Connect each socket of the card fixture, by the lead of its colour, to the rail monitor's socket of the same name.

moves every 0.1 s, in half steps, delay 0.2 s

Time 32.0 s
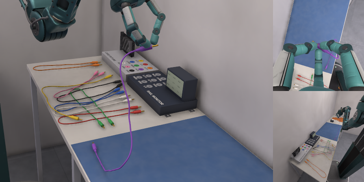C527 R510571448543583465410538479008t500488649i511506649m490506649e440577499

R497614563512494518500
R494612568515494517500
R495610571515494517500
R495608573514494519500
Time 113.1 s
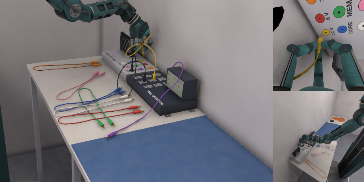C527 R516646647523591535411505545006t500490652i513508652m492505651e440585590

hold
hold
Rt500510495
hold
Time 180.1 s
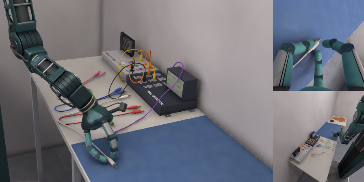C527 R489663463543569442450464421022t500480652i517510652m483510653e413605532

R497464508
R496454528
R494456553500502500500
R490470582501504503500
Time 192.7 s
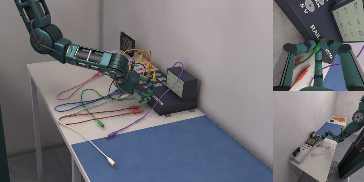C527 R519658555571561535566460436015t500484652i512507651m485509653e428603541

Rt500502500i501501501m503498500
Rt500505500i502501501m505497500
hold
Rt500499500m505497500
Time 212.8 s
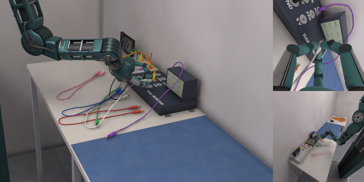C527 R517643560579551535561441447007t500490651i512507651m490506651e419606545

R507458533449452443500
R512476544446448451500
R515490550445446457500
R518498550443444459500
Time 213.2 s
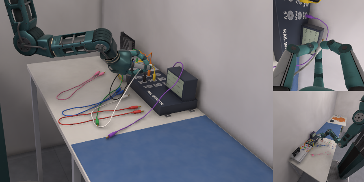C527 R517632567582529550534406499007t500490651i512507651m490506651e412607548

R517500547442442460500
R516502546440442464500
R516502546439444463500
R517502544439444465500
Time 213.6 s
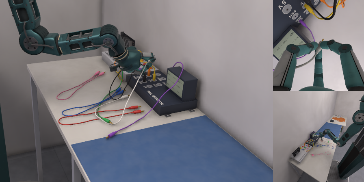C527 R521632578564533569495412547007t500490651i512507651m490506651e417606549

R517500544439444465500
R518500545438444467500
R518500545436444466500
R520498546435444468500
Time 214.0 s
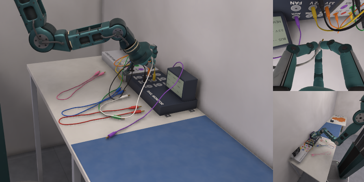C527 R524633588545552573451446568007t500490651i512507651m490506651e425604552

R521496549437446469500
R520496554436446470500
R522500557435446472500
R523510560436446478500
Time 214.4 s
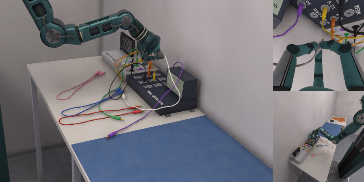C527 R528633597533572560420488558007t500490651i512507651m490506651e430602557

R523524560440450485500
R517548544459468493500
R510566525482488498500
R501562510
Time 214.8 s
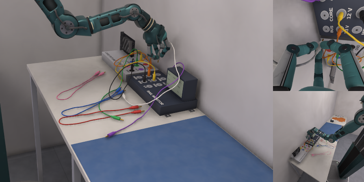C527 R532637609526590534404519522007t500490651i512507651m490506651e439596566

R499544502
R499522497
hold
R500500500
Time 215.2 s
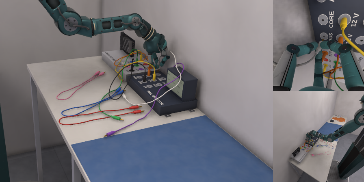C527 R533649611525592531404520519007t500490651i512507651m490506651e441594569

hold
Rt500514492i484491490m518490488
R502502501
R502506504497500501500m518489488
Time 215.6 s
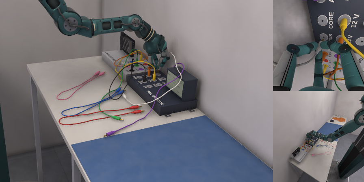C527 R533649611526591531404520519007t500490651i512507651m490506651e441594569

R502508504
R501508503i483490490
R498508499
R498508499
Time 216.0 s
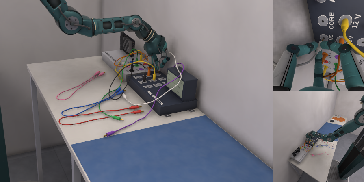C527 R533650611525592530404520519007t500490651i512507651m490506651e442593570

R498510499
R500508500
R502510501
R502514501
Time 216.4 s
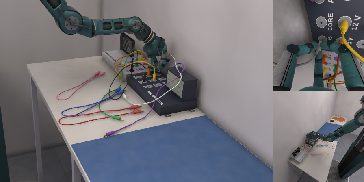C527 R533652611525592530404520519007t500490651i512507651m490506651e442593570

R499516502
R499518502
R501520503
R500518500
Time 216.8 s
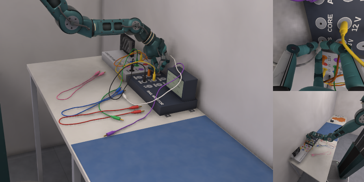C527 R533654611526592530404521519007t500490651i512507651m490506651e443593570

R499522502
R499526502
R499530502
R499532502
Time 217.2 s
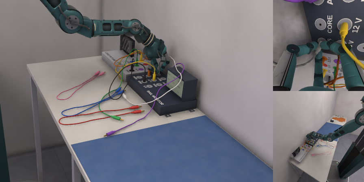C527 R533654611526592531404521519007t500490651i511507650m490506651e443592570

hold
hold
hold
R499512502t500512494i486492492m517490490
R500502500500500500500t500504497i493496496m508496495
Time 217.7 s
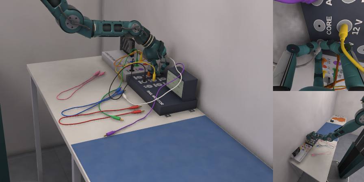C527 R533656611526592530404521519007t500490651i511507650m490506651e443592570

R500502500t500494501i502501501m497502500
R500502500t500491501i505503502m494504501
R497496498t500491502i506504503m493504502
R495488497t500495501i506503502m495503501
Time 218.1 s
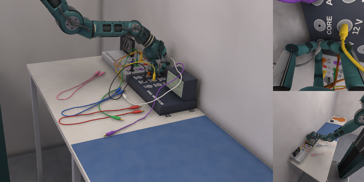C527 R533656611526592530404521519014t500485652i513508651m487508651e442593570

R496476495t500499500i502501500m498501500
R492462495
R480444490
R464430482499500502500
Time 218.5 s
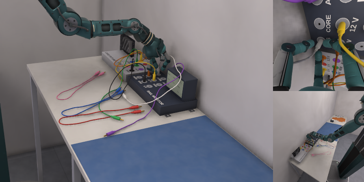C527 R532650610526592530404521519023t500480652i517510652m483510652e440595569

R445424464498506506500
R432428446496512509500
R432450420493518515500
R442474398491524521500t500497500i503502500m497502500
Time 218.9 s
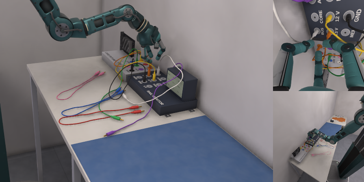C527 R521635603525593528404519523023t500480652i517510652m483510652e431600565

R451490387489530524500t500496500
R456498384488532526500t500497500
R456502384488532526500
R459510387488532526500
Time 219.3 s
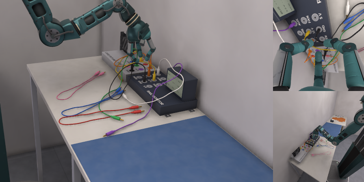C527 R511631583517597519408508539029t500477652i520511652m480511652e427602560

R467544412490530522500
R478580438490526520500
R489596469491518513500
R498588492495510508500
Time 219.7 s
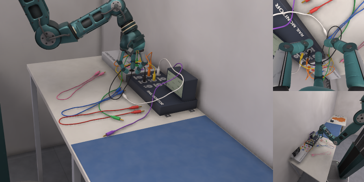C527 R502640560501600509420496560030t500477652i520512652m480512652e426604555

R500570500497506505500
R500548500
R498524499
hold
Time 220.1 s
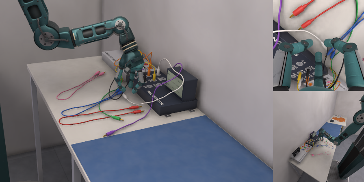C527 R502655559497600507423493564030t500477652i520512652m480512652e425604555

R500500500
hold
R501502503
R501510510
R499518516498498499500
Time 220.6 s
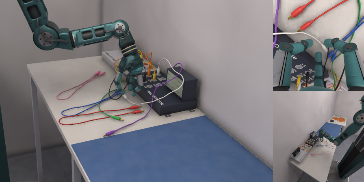C527 R502657559498600507423494564030t500477652i520512652m480512652e425604555

R499522521498496499500
R498524522498496499500
R500526519498496499500
R500528514
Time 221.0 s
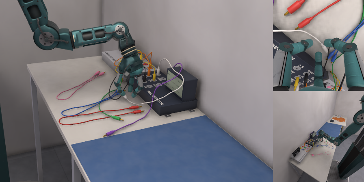C527 R501660562498600506422495563030t500477652i520512652m480512652e424604556

R499524513
R494520517
R490512522
R489506524
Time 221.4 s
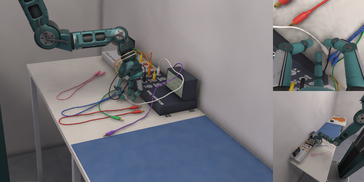C527 R501666566498600505421495562030t500477652i520512652m480512652e424604557

R490504522
R492504516499500502500
R492506509
R493510503t500502500i498499500m502499500
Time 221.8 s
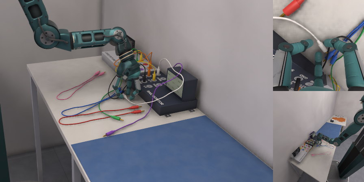C527 R500667570499600505421496562030t500477652i520512652m480512652e424604558

Rm502499499
Rt500505499i494497498m506496498
Rt500507498i491495496m509495496
Rt500506498m508495497
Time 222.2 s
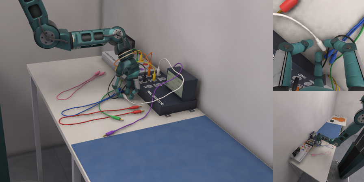C527 R499667571499600504421497562028t500478652i519511652m481511652e423604558

Rt500504499i494497498m506497498
Ri497498499m503498499
Rt500501500i498499500m501500500
Rt500502500i497498499m501499500
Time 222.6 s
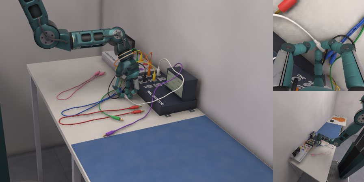C527 R499668571499600504421496562013t500484650i513508650m488507649e423604558

Ri496497498m502499499
Rt500504499i494497497m504498498
hold
hold
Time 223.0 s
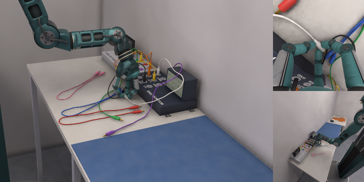C527 R499668571499600504421496562013t500484650i514508650m488507649e423604558

Rt500502500i496498499m502499500
Rt500501500i497498499m501500500
R497504501
R497502501t500503499i495497498m503498499
R498498499t500504498i493496497m504498498
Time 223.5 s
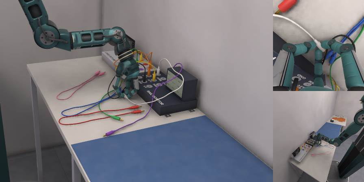C527 R499667571499600504421496562012t500485651i514508651m489506649e423604558

R498494496t500503499i495497498m502499499
R499492490500502500500
R502490482500506500500m502499499
R504490472500508500500t500504499i493496497m503498499
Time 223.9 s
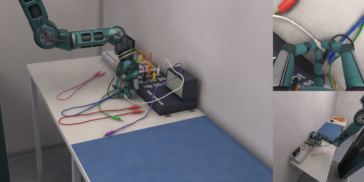C527 R498667570498600504422496562011t500485651i514508651m490506649e423604558

R505490463500508500500m504498499
R497492453500514500500m504498498
R486492448500522500500t500504498
R463494447500536500500
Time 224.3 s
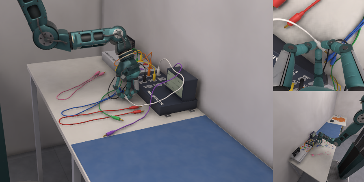C527 R499665562498600505427496568011t500486651i513508651m490506650e423605556

R443496449500548500500
R432500451500554500500i492496496
R430500454498556499500
R441500462499558502500
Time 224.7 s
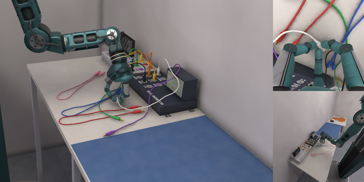C527 R488664551500600506452495588010t500486651i513508651m490506649e414607553

R460502474499560502500
R496502495499564502500
R526502515499564502500
R544502524500564500500
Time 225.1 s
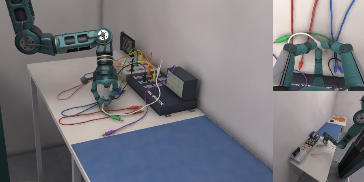C527 R480664546503600504496496600010t500486651i513508651m490506649e412607552

R547504526500564500500
R553502529500558500500
R557502530502550501500
R557502530502536501500
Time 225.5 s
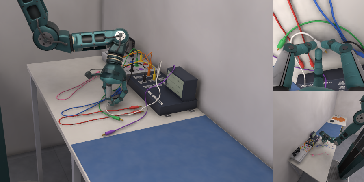C527 R488665550504600503536496593010t500486651i513508651m490506649e425604554

R554502528500524500500
R545504522500514500500
R537506517500510500500
R526510512501506498500
